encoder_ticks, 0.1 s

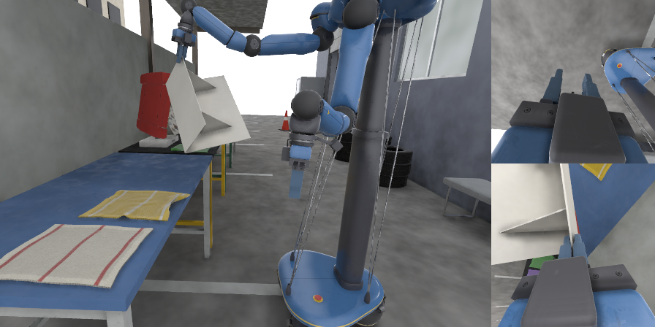R joints -12 76 46 -3 -111 -116, 759 -80 1368, 19 0 -98, 79 60 15, 7. L joints 53 8 99 1 -101 -67, 336 553 986, 7 7 -99, -23 -97 -9, 40. Torso joints 841. Base. Camera 488 1200 1232, -3 -97 -26, -100 2 3
1910,2909,2575,2017,786,732,7,2656,2136,3178,2060,897,1287,40,841,0,0,2048

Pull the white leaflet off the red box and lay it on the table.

1909,2909,2577,2015,782,731,1,2657,2135,3179,2060,897,1286,40,841,0,0,2048
